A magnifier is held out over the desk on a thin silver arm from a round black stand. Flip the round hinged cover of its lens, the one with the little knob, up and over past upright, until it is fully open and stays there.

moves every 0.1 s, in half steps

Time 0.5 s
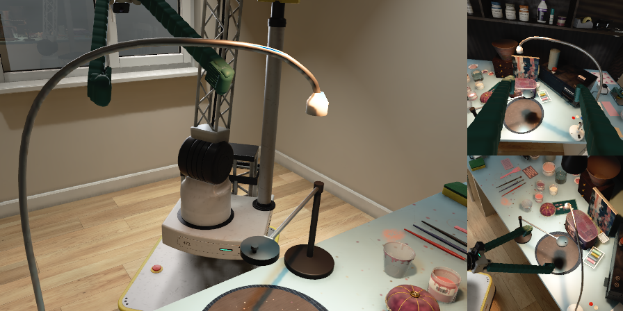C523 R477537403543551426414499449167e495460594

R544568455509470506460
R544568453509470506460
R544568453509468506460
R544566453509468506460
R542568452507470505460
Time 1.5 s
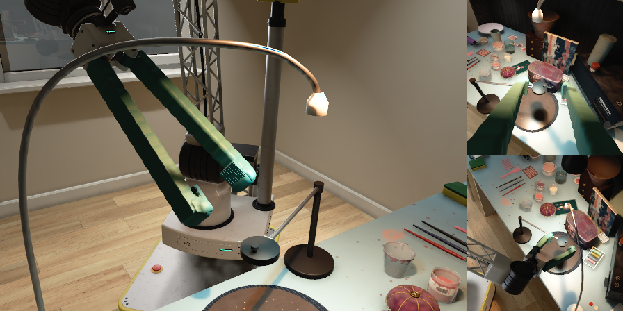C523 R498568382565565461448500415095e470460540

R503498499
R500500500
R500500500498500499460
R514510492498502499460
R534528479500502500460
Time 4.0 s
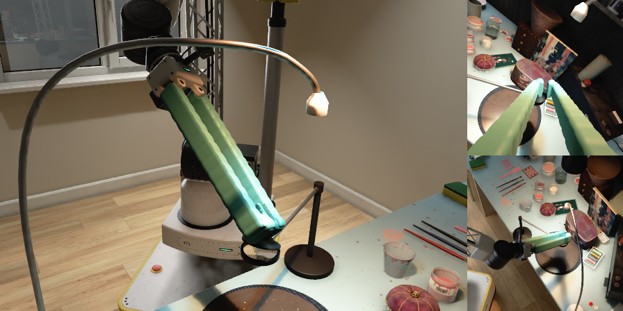C523 R514578376550556434449458425009e478458556

R505494509481498516500
R502496505490498509500
hold
hold
hold
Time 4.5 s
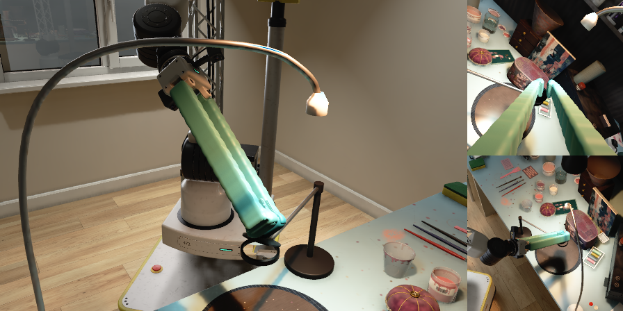C523 R514577377547554430451450428009e479458562

R502500501497498503540
R503498503491500505540
R502498505491500507540
R503498503494500504540
R502500501508498497540
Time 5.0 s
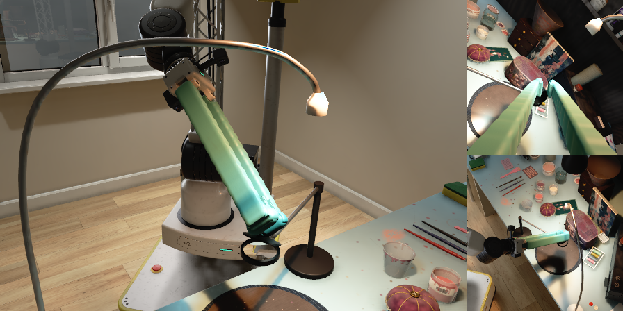C523 R515577378546552427453445431018e480458565

R501500498522498487540
R497502497528500483500
R496504499528500483500
R500506500526498482500
R501508498526498482500
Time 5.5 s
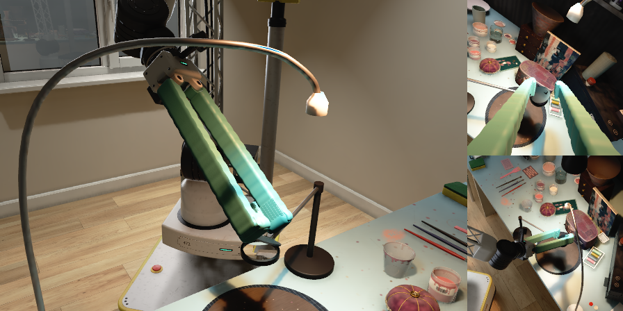C523 R514578377554561442447471420054e478458555

R499508497526500482500
R501510498528500483500
R501512498528500483500
R500512500524498482500
R505498509515498489500
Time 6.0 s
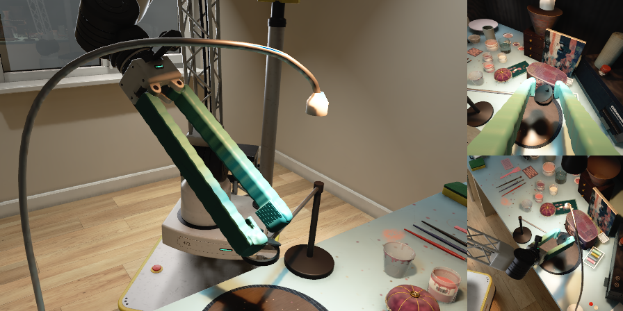C523 R514581377563565457445499417054e474460538

R511482515
R517470524
R519470529
R524472537
R526480538501500498500
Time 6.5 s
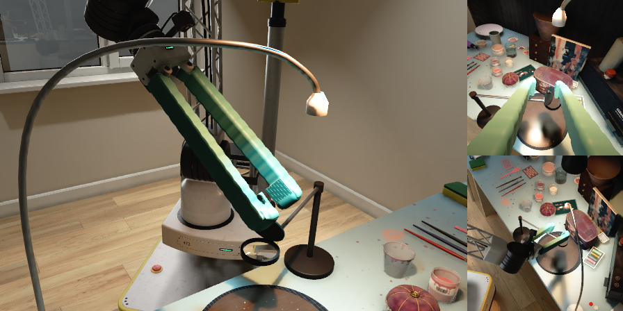C523 R519573385563565458445500417054e476459546

R526490538
R523498535
R517502528
R512504520
R506504511
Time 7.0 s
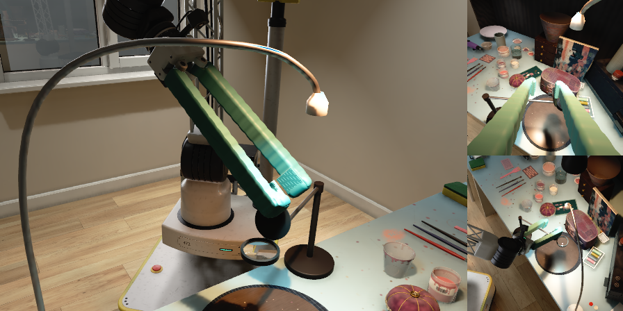C523 R524573392564564457444500417055e478458555

hold
hold
hold
R495498496500500500540
R488494493500500500540
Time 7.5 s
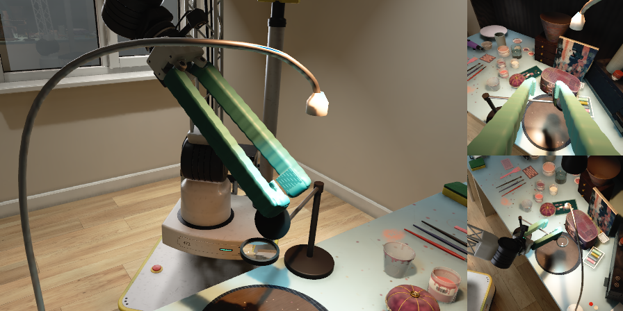C523 R523573392564564457445500417054e478458555

R473482502500500500540
R459466516500500500540
R444450534500500500540
R436442544500500500540
R438442542502500501540
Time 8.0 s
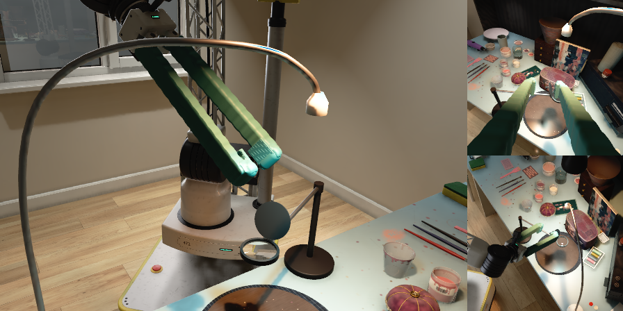C523 R510561399564564457445500417058e478458561

R450454534502500501540
R470474521502498501540
R489492506502498501540
R499502497502500501540
R502500501500500500540
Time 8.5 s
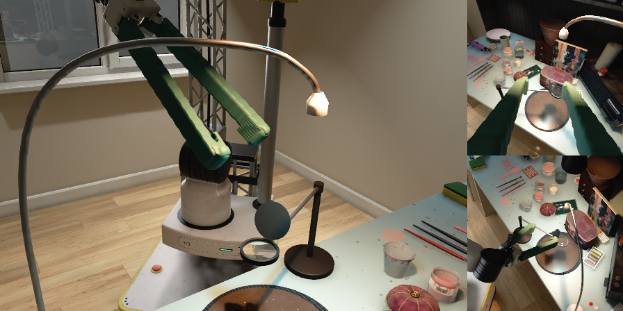C523 R504557402564564458445500417101e479458564

R502500501500500500533
R500500500
hold
hold
hold
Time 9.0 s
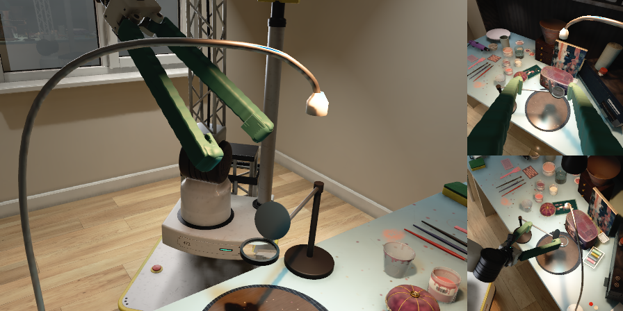C523 R504557402564564458445500417130e479458565

hold
hold
hold
hold
hold
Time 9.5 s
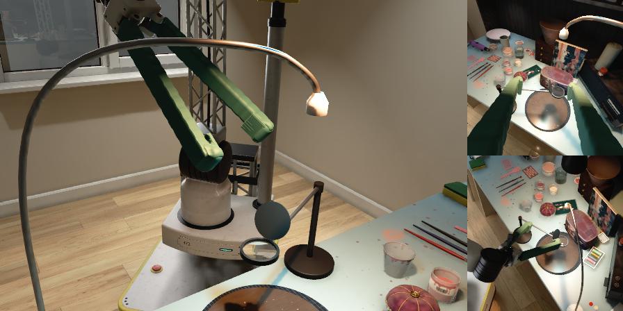C523 R504557402564564458445500417130e479458565

done
